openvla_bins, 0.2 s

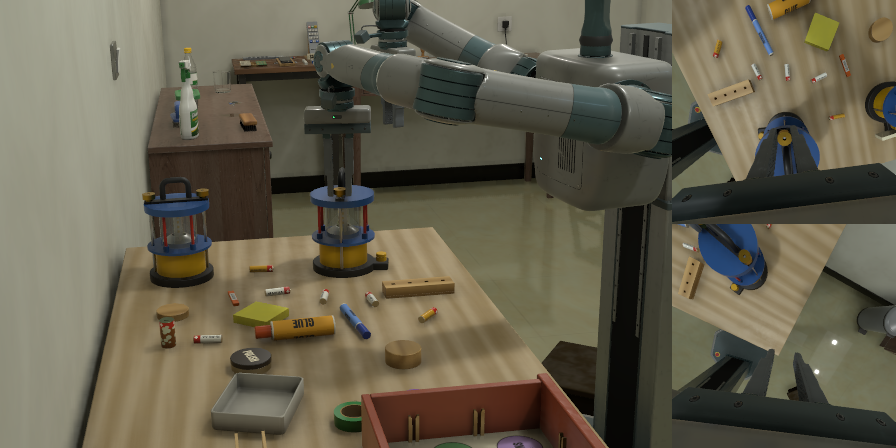R 130 -235 2178, 3 96 29, -44 -25 86, 35. L 7 -69 1921, 3 95 30, -100 1 5, 24. Base. Camera 688, -3 -96 -30

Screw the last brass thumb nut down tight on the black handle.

128 128 128 128 128 128 70 126 128 130 130 208 152 42 128 128 128
